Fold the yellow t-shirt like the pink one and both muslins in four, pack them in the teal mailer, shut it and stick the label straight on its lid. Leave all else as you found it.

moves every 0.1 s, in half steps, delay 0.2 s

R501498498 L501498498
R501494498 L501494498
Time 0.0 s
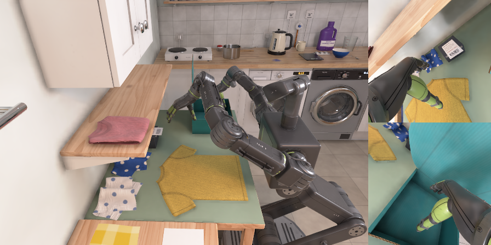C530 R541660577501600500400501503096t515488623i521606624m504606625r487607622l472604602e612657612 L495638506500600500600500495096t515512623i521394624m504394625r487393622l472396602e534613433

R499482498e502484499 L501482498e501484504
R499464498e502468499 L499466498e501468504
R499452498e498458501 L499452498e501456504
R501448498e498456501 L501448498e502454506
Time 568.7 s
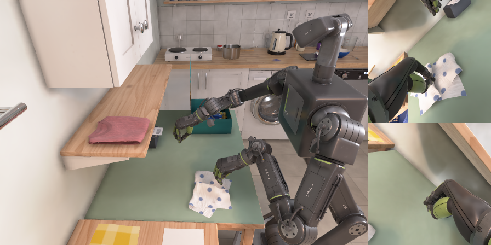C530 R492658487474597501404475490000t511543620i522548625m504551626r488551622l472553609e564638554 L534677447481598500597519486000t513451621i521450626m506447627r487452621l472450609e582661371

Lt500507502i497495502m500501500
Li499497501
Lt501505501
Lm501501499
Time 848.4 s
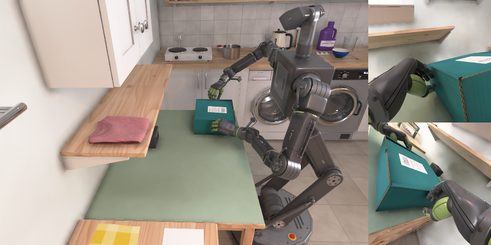C530 R549675628477593472440464429021t515529624i521565625m504565625r487566622l472567609e636599665 L539677548449557564571570494014t515468624i521438625m504439625r488438621l472436609e597660441

R486496504 L498500515500498500500
R486496504i502507501 L498500515
R488496501 L497500513500498500500
R491496498i502506501 L499500511
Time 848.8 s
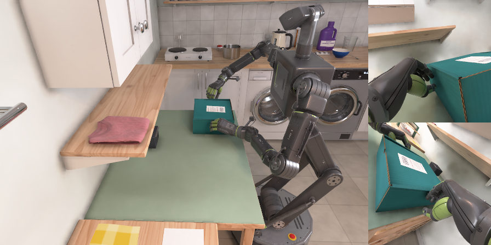C530 R546675630477593472440464429021t515529624i521565626m504565625r487566622l472567609e633599666 L538677550447557563571570496014t515468624i521438625m504439625r488438621l472436609e597662443

Ri501506501
R498496494 Li500499501
hold
hold
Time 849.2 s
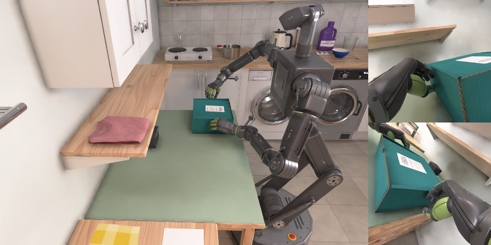C530 R544675631477593472440464429021t515529624i521565626m504565625r487566622l472567609e631598666 L538677551446557562571570497014t515468624i521438626m504439625r488438621l472436609e597663445

hold
R501496498 L502500501i501500500
R502494501i500507501 L501500496
R502494506 L501500489
R503494512i500504500 L502498483i500500499
R504496515i500499499 L500498477
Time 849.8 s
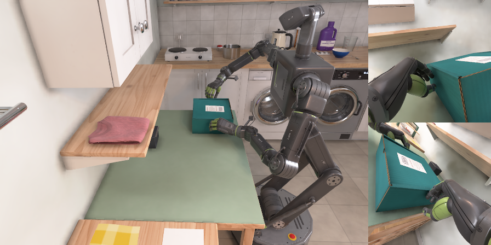C530 R544674631477593472440464429023t515529624i521568626m504565625r487566622l472567609e631598666 L538677551447557562571570497014t515468624i521438626m504439625r488438621l472436609e597662445

R505498517i500495499 L500498475
R503498518i500495499 L501498475
R502496516i500496500 L500498477
R502496508 L500498485i500501500
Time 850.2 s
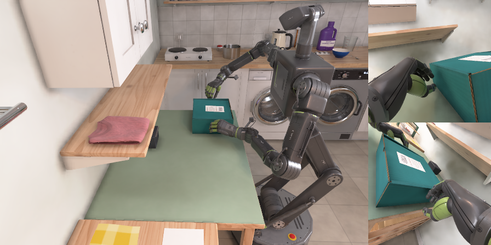C530 R545674635477593472440464429023t515529624i521568626m504565625r487566622l472567609e631598666 L538677546447557562571570496014t515468624i521438625m504439625r488438621l472436609e598661441

hold
hold
hold
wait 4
R500480492503500497500 L498490486
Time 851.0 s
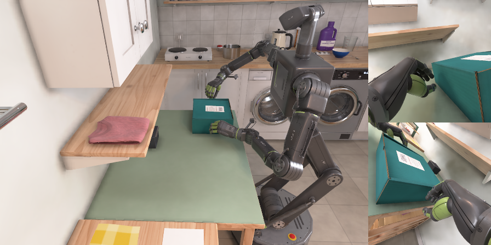C530 R545674637477593472440464429021t515529624i521565626m504565625r487566622l472567609e631598666 L538677544447557562571570496014t515468624i521439625m504439625r488438621l472436609e599660439

R501464487509500494500 L496482476
R501456487511500493500 L494478471
R503456489510500491500 L495478472
R501458489510500491500 L495478472
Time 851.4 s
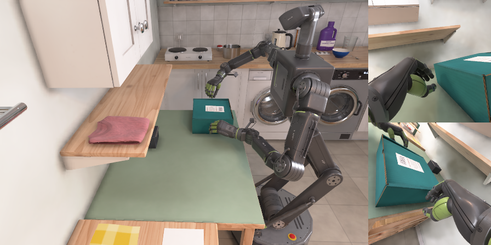C530 R545670635480595476439468427021t515529624i521565626m504565625r487566622l472567609e634599666 L537675541447557562571570496014t515468624i521439625m504439625r488438621l472436609e599658437

R501458489510500491500 L493478473
R501458487508500492500 L493478475
R502460483508500492500 L495478472
R499476465509500494500 L495478472
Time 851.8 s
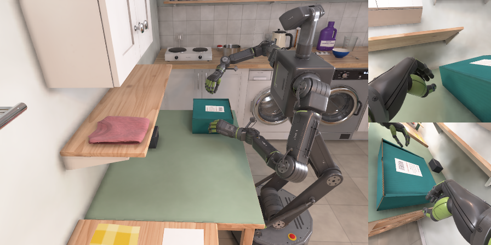C530 R545661634486598483438478425021t515529624i521565626m504565625r487566622l472567609e637599665 L535671535447557562571570496014t515468624i521439625m504439625r488438621l472436609e599655431

R497492445507500494500 L493478473
R495500435507500494500 L490478472e492476477
R495502435507500494500 L490480472
R494502433507500494500 L491480473
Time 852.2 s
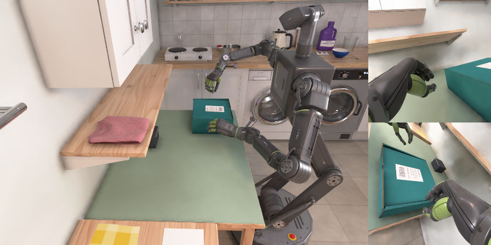C530 R545657625491599489437486424021t515529624i521565626m504565625r487566622l472567609e635598666 L534666530447557562571570496014t515468624i521439625m504439625r488438621l472436609e599651426

R496500433505500495500 L491480473
R497500435505500497500 L493480473
R497500435505500497500 L492478471
R496500433507500494500 L490478472
